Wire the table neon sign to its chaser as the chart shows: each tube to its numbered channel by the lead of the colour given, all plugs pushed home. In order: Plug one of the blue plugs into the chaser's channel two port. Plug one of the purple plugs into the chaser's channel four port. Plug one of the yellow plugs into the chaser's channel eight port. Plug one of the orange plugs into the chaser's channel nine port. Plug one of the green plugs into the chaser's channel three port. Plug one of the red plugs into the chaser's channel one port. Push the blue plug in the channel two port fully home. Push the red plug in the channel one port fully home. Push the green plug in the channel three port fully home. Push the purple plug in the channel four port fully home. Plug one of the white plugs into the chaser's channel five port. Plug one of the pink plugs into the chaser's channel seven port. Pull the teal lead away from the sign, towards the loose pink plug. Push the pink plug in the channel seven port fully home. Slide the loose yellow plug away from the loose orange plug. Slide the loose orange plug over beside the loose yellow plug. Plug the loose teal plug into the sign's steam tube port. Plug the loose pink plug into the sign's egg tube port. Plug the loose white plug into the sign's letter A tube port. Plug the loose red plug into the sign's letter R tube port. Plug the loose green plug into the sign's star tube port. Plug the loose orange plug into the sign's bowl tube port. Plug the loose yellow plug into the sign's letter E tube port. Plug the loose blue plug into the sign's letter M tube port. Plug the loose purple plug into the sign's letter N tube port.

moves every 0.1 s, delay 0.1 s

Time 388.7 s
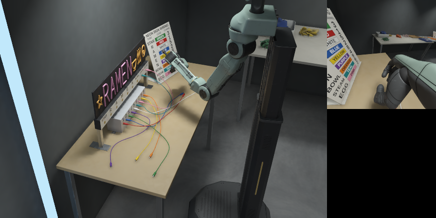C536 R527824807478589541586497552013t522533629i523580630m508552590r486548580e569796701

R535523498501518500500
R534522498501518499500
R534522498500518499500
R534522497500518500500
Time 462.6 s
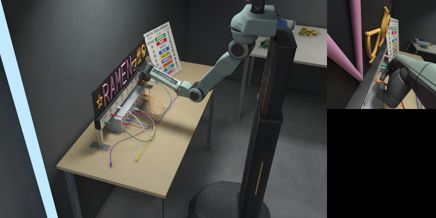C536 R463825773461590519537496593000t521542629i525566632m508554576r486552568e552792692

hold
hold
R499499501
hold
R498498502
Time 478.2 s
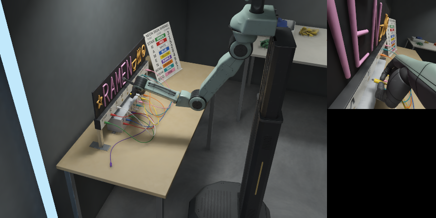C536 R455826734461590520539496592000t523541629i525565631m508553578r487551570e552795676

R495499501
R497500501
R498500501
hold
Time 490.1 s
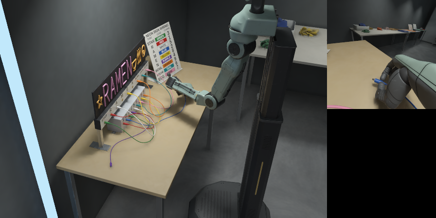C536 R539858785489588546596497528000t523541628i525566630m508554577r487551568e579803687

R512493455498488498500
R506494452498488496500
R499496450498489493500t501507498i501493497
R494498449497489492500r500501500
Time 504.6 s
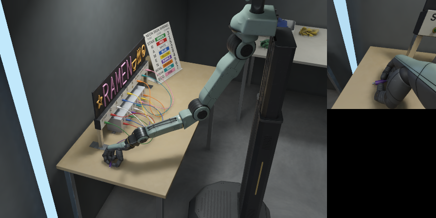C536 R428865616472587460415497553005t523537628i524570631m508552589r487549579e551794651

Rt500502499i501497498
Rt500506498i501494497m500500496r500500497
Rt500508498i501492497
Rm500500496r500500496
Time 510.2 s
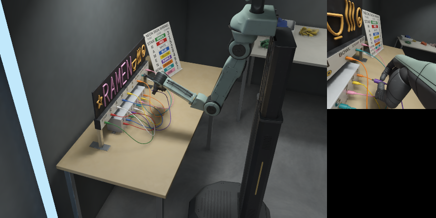C536 R488825746467592522548496588000t523541629i525565631m508554576r487551567e572803676

R463493509501493504500
R471502508501496503500
R479508506501498502500
R487510504500499501500
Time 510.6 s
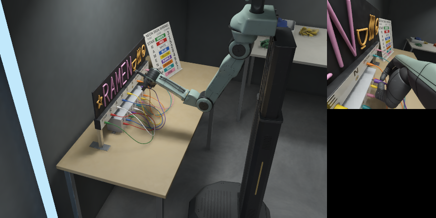C536 R471822749460589520539496592000t523541629i525565631m508554576r487551567e563799680

R493507503
R497504502t500506497
Rt500504498i501496498
Rt500503498m500500501r500500501
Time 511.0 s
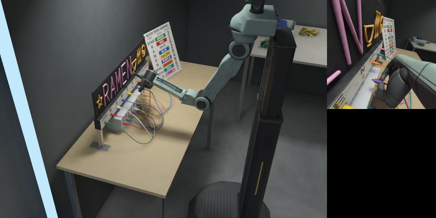C536 R466825751459589520538497593000t523541629i525565631m508554576r487551567e560798681

Rm500500502r500500502
hold
Rm500500502r500499502
hold
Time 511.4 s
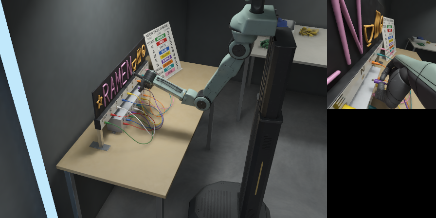C536 R467825751459589520538497593000t523541629i525565631m508554578r487551569e560798681

hold
R498500500
R495499501
R492499503500501500500
R489500504500503499500
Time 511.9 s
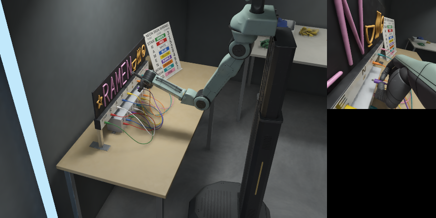C536 R465825751459589520538497592000t523541629i525565631m508554579r487550570e559798681

R488500504
R489499504500501499500
R493500503
R495499502
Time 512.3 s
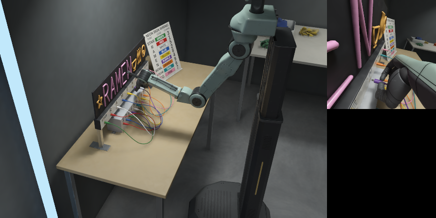C536 R460825753461590521541496591000t523541629i525565631m508554579r487550570e554795683

R496500501
hold
R498500500
hold
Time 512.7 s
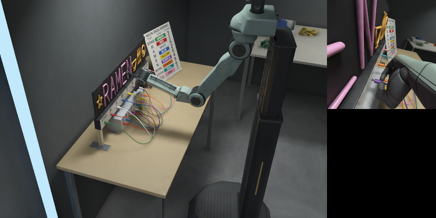C536 R459825753461590521541496591000t523541628i525565631m508554579r487550570e552794683

hold
Rt501505498i501495497m500500499r500500499
Rr500501498
Rt501506498i501494497m500500498
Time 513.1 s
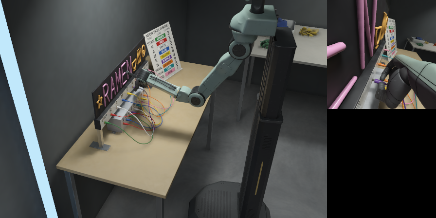C536 R459825753461590521541496591000t522541628i525565631m508554578r487551569e552794683

Rt501508497i501492496
Rt502513494i503487492m499500500r500500501
R499499500t503518491i504483489
R498499500t503519490i504483488m500501500r499500500
R497499500i504482487
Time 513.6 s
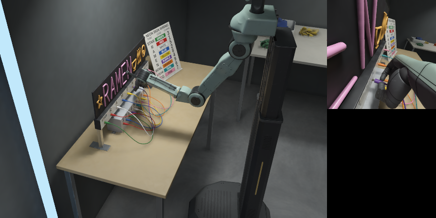C536 R459825753461590521540496591000t522541628i525565631m508554577r487551569e552794683

R496499500t503519490m500500499r500500499
R494499501m500500499r500500499
R493499502
R492499502
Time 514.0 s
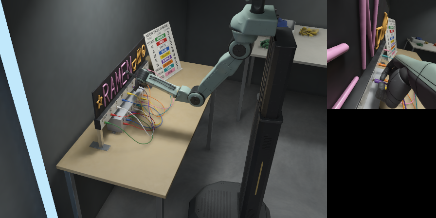C536 R458825753461590521541496591000t522542628i525566631m508554576r486551568e551793684

R491500502
R490500502500500501500
R491500502
hold
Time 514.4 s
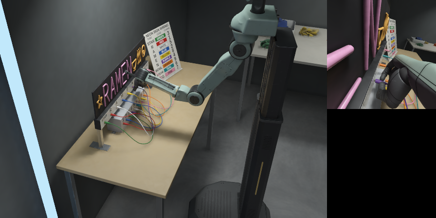C536 R457825754461590521541496591000t520542628i525566631m508554576r486551568e549792684

R496499500500500500500
R499499499
hold
R499499499
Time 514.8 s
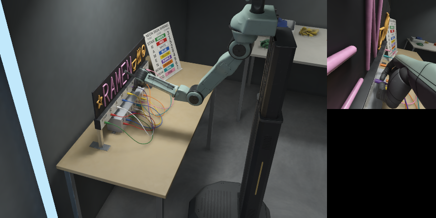C536 R456825754461590521541496591000t520542628i525566632m508554576r486551568e549792684

hold
hold
Rt503511495i502488492
Rt500502499i500498499
Rt500499500i500501500
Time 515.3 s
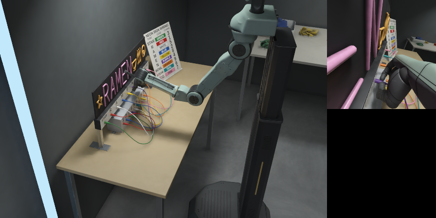C536 R456825754461590521541496591000t521542628i525566632m508554576r486551568e549792684

hold
Rt500498500i500501500
Rt500498500i500501500
R500500500t500496500i500504500
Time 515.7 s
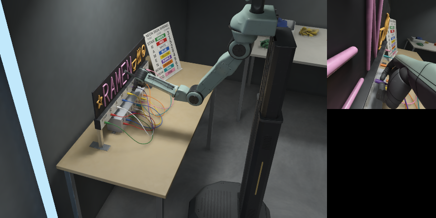C536 R456825754461590521541496591001t520541628i524568632m508554576r486551568e549792684

Rt501494501i499510499m500499506r500498505
Rm500499507r500499506
Rt501499500i499505499m500500507r500499506
Ri500500499m500500507r500499506
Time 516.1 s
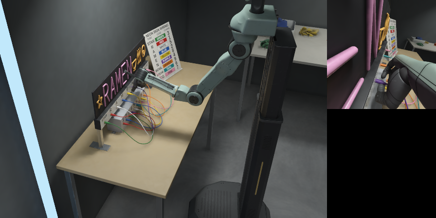C536 R456825754461590521541496591011t521535629i524577631m508553582r486550573e549792684

Rt501502500i500499500m500499506r501499506
Ri500499500m500499505
hold
hold
R500498500t500496500i499503500
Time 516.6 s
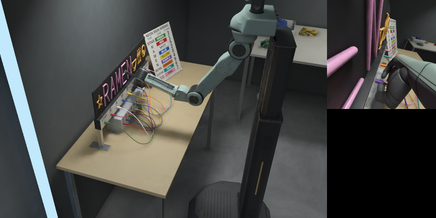C536 R456825754461590521541496591008t522537629i523576631m508552589r487549579e549792684

R500496500t500493501i499507500r500499501
R501493500t500490501i499510500
R503490499t500491501
R509486496t500495500
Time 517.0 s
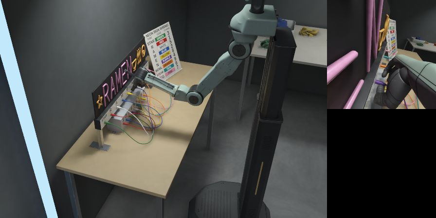C536 R456823754461590521541496591018t522531630i523583631m508552589r487548580e549792684

R516483494t500498499
R525481491
R532480488
R537479486
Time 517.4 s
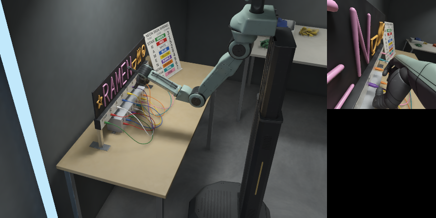C536 R463816751461589521541496591025t522526629i522586631m508552589r487548580e554795683

R540478485
R541478484
R540478485
R537480486
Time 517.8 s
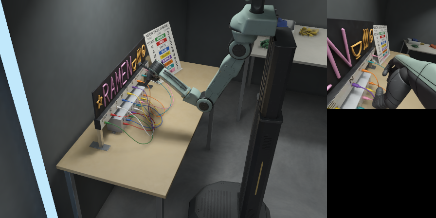C536 R480806745460589521541497591025t522526629i522586631m508552589r487548580e565800679

R532483488
R522488492
R513493495
R506497498
